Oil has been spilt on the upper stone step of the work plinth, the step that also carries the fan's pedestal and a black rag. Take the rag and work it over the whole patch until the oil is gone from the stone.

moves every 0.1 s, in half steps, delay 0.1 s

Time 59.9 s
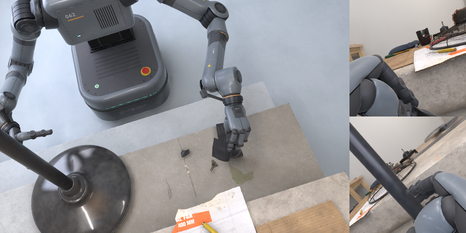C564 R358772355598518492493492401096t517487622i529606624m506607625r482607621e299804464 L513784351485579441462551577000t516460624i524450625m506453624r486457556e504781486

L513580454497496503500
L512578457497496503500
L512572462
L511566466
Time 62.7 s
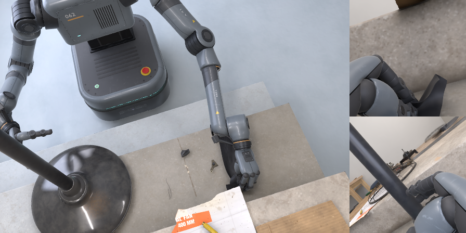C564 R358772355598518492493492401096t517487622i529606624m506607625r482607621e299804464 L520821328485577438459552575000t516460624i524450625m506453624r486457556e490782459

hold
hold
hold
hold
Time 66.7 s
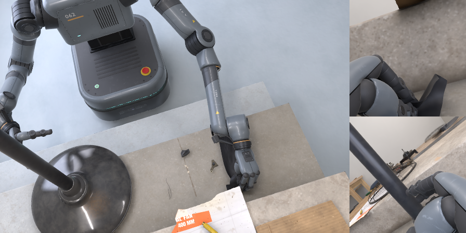C564 R358772355598518492493492401096t517487622i529606624m506607625r482607621e299804464 L520821328485577438459552575000t516460624i524450625m506453624r486457556e490782459

hold
hold
hold
hold
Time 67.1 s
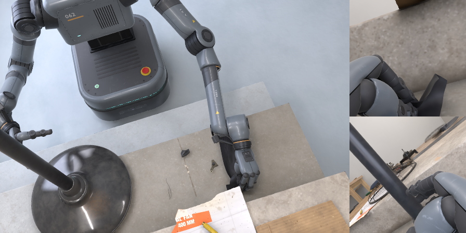C564 R358772355598518492493492401096t517487622i529606624m506607625r482607621e299804464 L520821328485577438459552575000t516460624i524450625m506453624r486457556e490782459

L518508503
L538506506
L554504516
R500500500 L556504528
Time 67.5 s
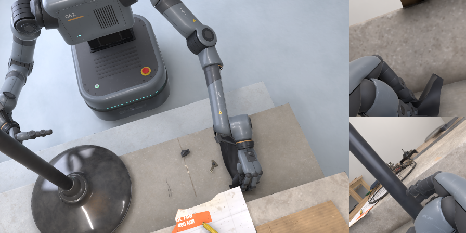C564 R357772355598518492493492401096t517487622i529606624m506607625r482607621e299804464 L524821328485577438459552575000t516460624i524450625m506453624r486457556e493778458

L539506538
L514504542
L477504532
L452504520
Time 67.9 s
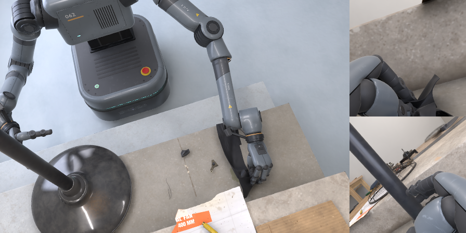C564 R358772355598518492493492401096t517487622i529606624m506607625r482607621e299804464 L532821335485577438458552575000t516460624i524450625m506453624r486457556e499775464

L445502505
L447502486
L460502465
L480502452
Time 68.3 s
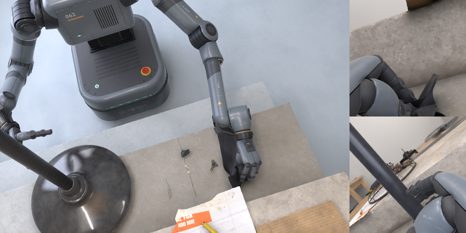C564 R358772355598518492493492401096t517487622i529606624m506607625r482607621e299804464 L521821336485577438458552575000t516460624i524450625m506453624r486457556e493787469

L510504457
L538504474t505471486i499517492m500511493
R503500499 L555504495t504474488i499516493m500510494
L559504514t505470486i499518492m500512493
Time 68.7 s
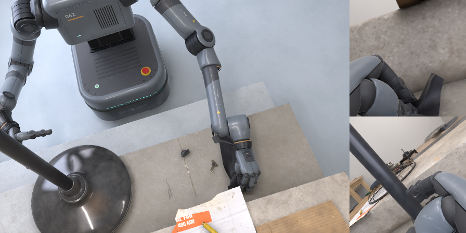C564 R357772355598518492493492401096t517487622i529606624m506607625r482607621e299804464 L522821327484577438459552575000t516460624i524450625m506453624r486457556e491780458

R500500500 L546504530t504473488i499517493m500511494
L529506543t505470486i498519492m500512493
L491504535t504473488i499517493m500511494
L466504521t505470486i498518492m500512493e487566546
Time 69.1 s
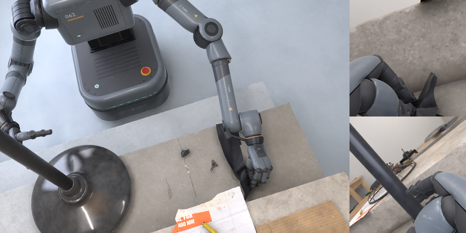C564 R357772355598518492493492401096t517487622i529606624m506607625r482607621e299804464 L532821333485577438458552575000t516460624i524450625m506453624r486457556e499772460

L455504511t505468484i498519491m500513492e477558532
R500500500 L446502495e466550511
L448502478
L462500460
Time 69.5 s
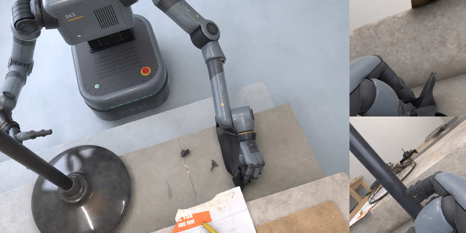C564 R357772355598518492493492401096t517487622i529606624m506607625r482607621e299804464 L524821336485577439458551575000t516460624i524449625m506453624r486457556e494784467

L481496448t504472487i499518492m500512493
R501500498 L495488447t504476489i499516493m500509494
L504474456t503483494i499512496m500506497
L507456477t503481493i499513495m500507497
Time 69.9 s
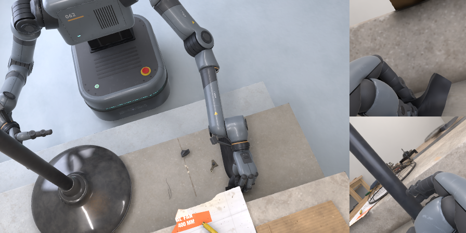C564 R357772355598518492493492401096t517487622i529606624m506607625r482607621e299804464 L518820325485577439458551575000t516460624i524449625m506453624r486457556e489781457

L504444495t502485495i499511496m500505498
L501440503t502484494m500505497
R499500502 L500440504
L500438504
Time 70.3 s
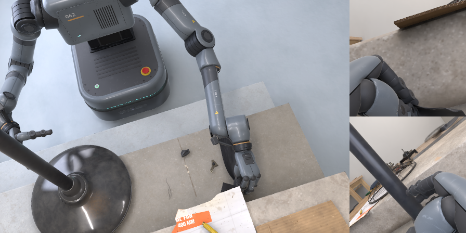C564 R358772355598518492493492401096t517487622i529606624m506607625r482607621e299804464 L519809323485577439458551575000t517461624i524450625m506453624r486457556e491778456

L501434503
R500500500 L502430501
L502426501
L500424500
